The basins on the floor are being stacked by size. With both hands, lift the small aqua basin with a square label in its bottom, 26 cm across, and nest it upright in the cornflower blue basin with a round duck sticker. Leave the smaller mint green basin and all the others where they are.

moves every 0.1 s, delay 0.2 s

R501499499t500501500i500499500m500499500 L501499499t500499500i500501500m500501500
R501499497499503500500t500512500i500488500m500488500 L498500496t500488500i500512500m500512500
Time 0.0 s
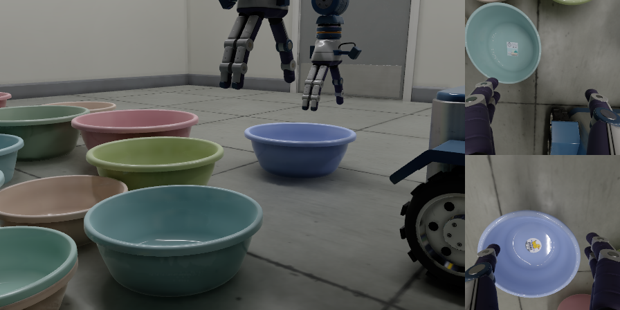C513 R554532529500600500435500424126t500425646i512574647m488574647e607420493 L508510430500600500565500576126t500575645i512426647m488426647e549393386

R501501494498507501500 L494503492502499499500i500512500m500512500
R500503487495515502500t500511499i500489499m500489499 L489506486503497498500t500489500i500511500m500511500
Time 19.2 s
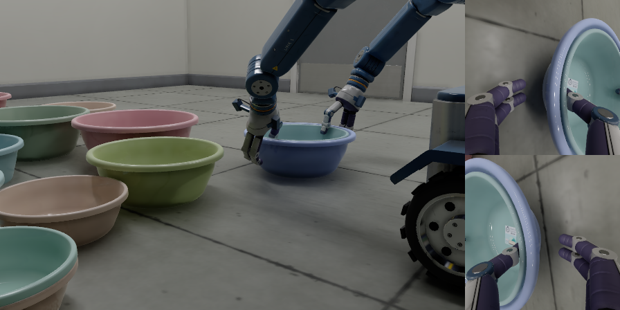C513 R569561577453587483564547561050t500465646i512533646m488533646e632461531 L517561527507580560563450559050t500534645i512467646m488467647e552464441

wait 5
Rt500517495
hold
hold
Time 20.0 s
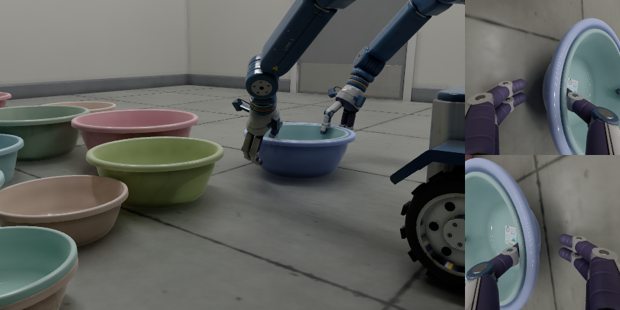C513 R569561577453587483564547561050t500466646i512533646m488533646e632461531 L517561527507580560563450559050t500534645i512467646m488467647e552464441

hold
hold
hold
Lt500483496
hold
Rt500517496
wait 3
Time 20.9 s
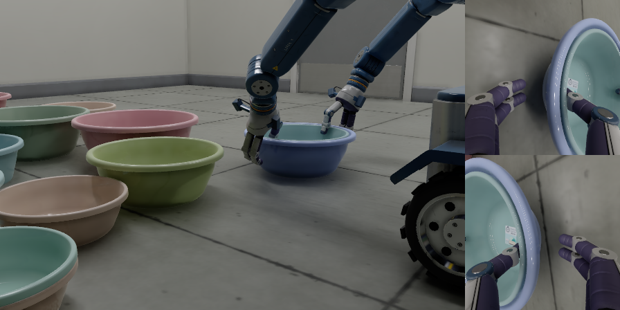C513 R569561577453587483564547561049t500466645i512533646m488533646e631461531 L517561527507580560563450559050t500534645i512467646m488467647e552464441

hold
Lt500483497
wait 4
Lt500483496
hold
hold
hold
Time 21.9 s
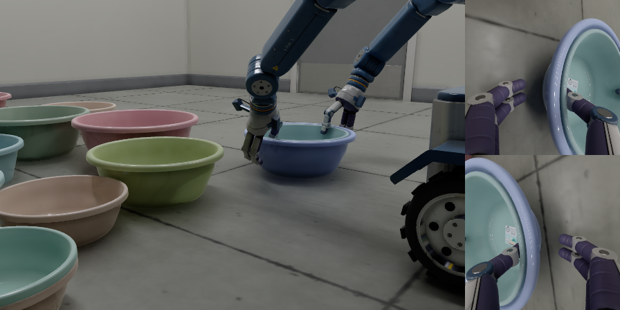C513 R569561577453587483564547561049t500466645i512533646m488533646e632461531 L517561527507580560563450559050t500534646i512467646m488467647e552464441

Rt500516497
hold
hold
hold
Lt500483495
hold
Rt500517496
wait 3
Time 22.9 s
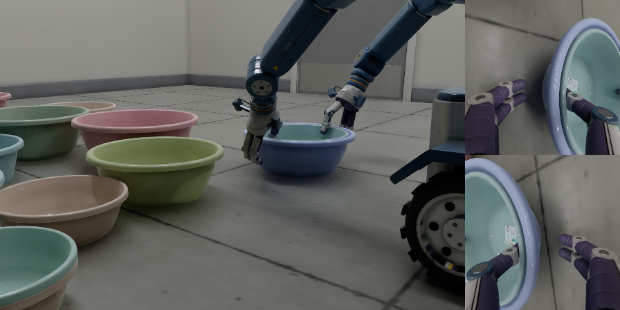C513 R569560577453587483564547561050t500465646i512533646m488533646e632461531 L517561527507580560563450559049t500533645i512467646m488467647e552464441

Lt500484496
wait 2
R504500500 L500499495t500485496
R503500499 L501499496
R502500498 L503499498
R500500496 L505499499t500486497
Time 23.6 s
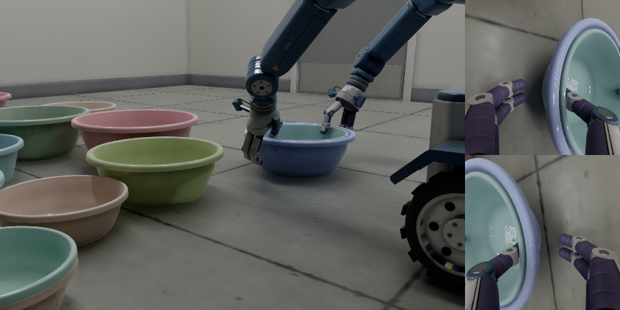C513 R569560577453587483564547561050t500466646i512533646m488533646e631461531 L517561527507580560563450559049t500533645i512467646m488467647e552464441

R499500495t500515496 L506499500t500488497
R499499495 L506499500t500491498
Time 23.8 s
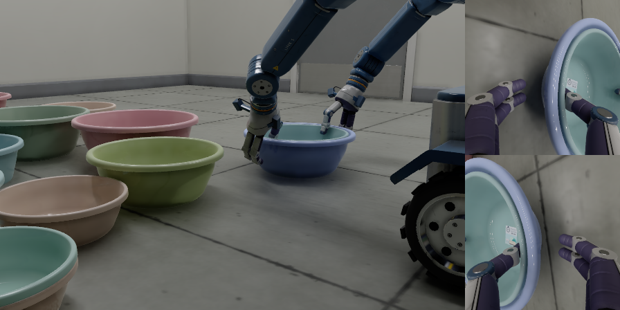C513 R568560577453587483564547561048t500468645i512533646m488533646e631460531 L517561528507580560563450560047t500531645i512467646m488467647e552464441

R500497496t500509497 L505497499t500494499
R501493497t500506499 L504492497t500497500
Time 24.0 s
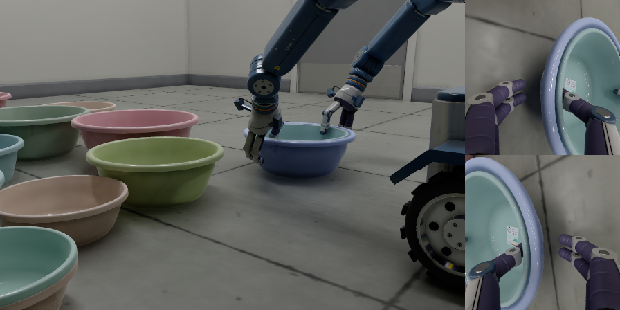C513 R567560576453587483564547561043t500472644i512533646m488533646e631460531 L518561529507580560563450560043t500527644i512467646m488467647e553464441

R503483499t500502500 L502482496t500499500
R505472502t500499500 L499472495500500500500t500501500
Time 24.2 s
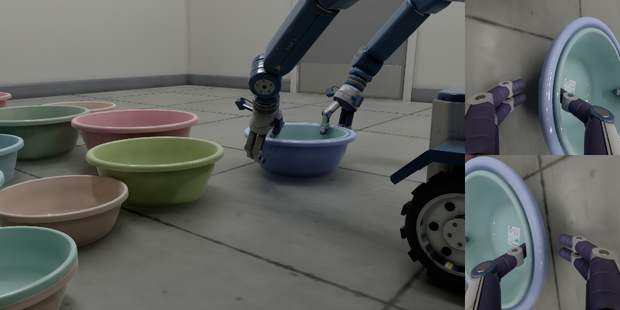C513 R567560576453587483564547561040t500475643i512533646m488533646e630459531 L518561529507580560563450560041t500525644i512467646m488467647e553464442

R506465504t500496501 L497465493t500504501
R507463504t500492502 L497462491t500508501
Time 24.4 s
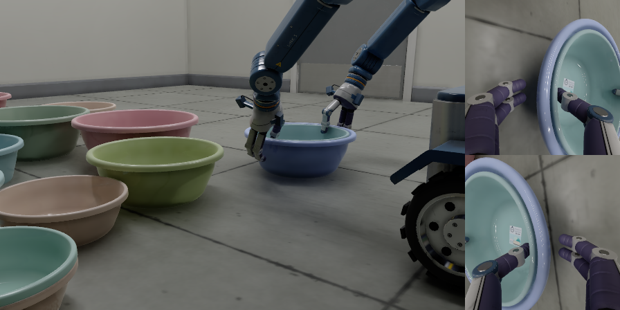C513 R567559575453587483564547561038t500477643i512533646m488533646e631456531 L519559529507580560563450560040t500525644i512467646m488467647e553460442

R511460505t500491502 L497459489t500508501
R517460504t500492501 L497460485t500506501
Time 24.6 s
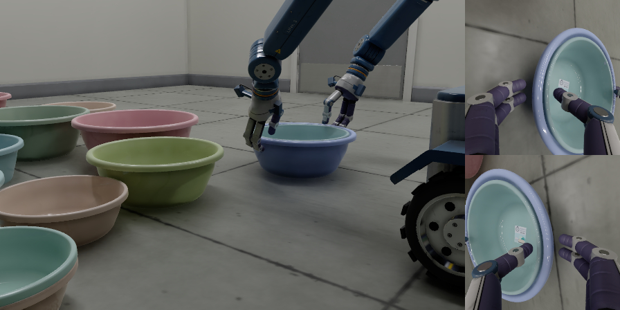C513 R568551577453587483564547561039t500476643i512533646m488533646e632450532 L517551528507580560563450560041t500526644i512467646m488467647e553453442

R525463504 L497463477
R532466504 L498466471
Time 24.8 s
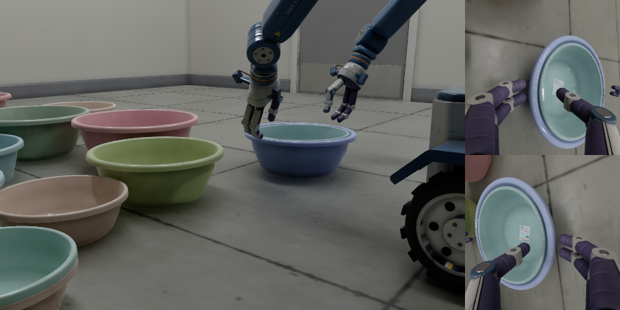C513 R570542578453587484564547561044t500471645i512533646m488533646e635442532 L516543526506580560563450560047t500531645i512467646m488467647e553444441

R535468503 L500469469
R534470503 L500470469
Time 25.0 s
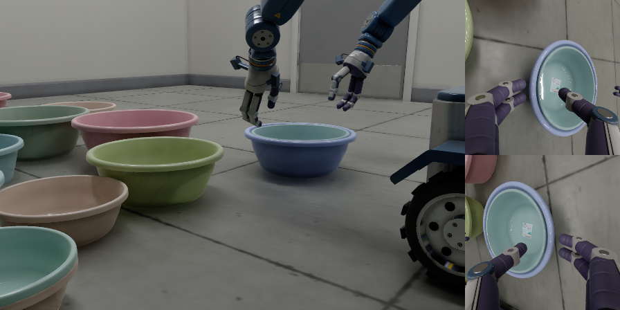C513 R575534579453586484564547561048t500467645i512533646m488533646e640435533 L515535522506580560563450560049t500533645i512467646m488467647e554435439

R527476502 L500476475
R518485501 L500486483
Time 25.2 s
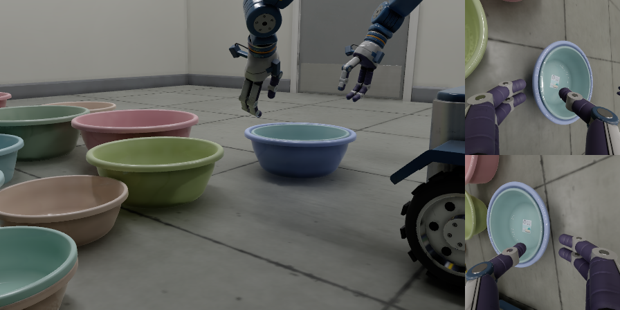C513 R582528580452586484564547561049t500466645i512533646m488533646e647428534 L515528516506580560563450560049t500534645i512467646m488467647e554426436

R509493501 L501494491
R504497500
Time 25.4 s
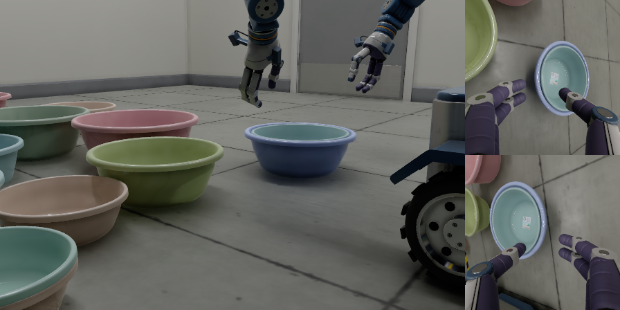C513 R588523580452586484564547561049t500466645i512533646m488533646e654424535 L514523510506580560563450560050t500534645i512467646m488467647e554420433

hold
R501499499
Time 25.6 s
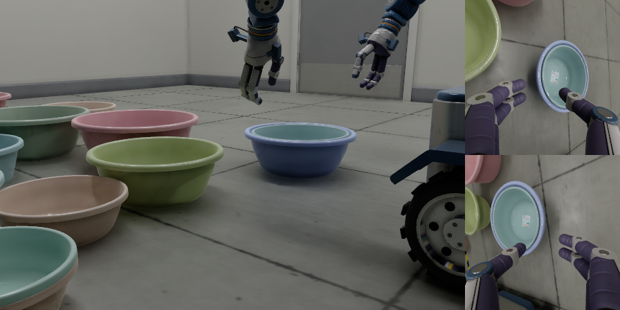C513 R590521581452586483564547561049t500466645i512533646m488533646e656422535 L514521508507580560563450560050t500534645i512467646m488467647e554418432

hold
hold
